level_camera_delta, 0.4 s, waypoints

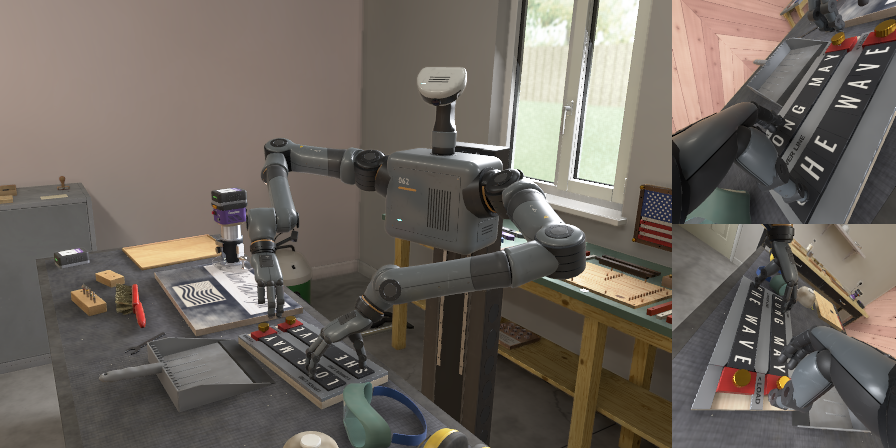R -153 583 1327, -1 100 0, 23 1 -97, 42, tips 16 17 123, 26 76 125, 6 76 125, -13 40 66. L 8 630 1125, -2 100 -1, 99 2 16, 96, tips 18 8 123, 29 -106 123, 6 -107 125, -18 -107 121. Base. Camera 674, 0 27 96, 100 -1 0

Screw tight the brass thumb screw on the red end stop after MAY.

R490500491501427499501t500500501i500500500m500500500r500500500 L501507499501500498500t500499500m500501501 B500500500
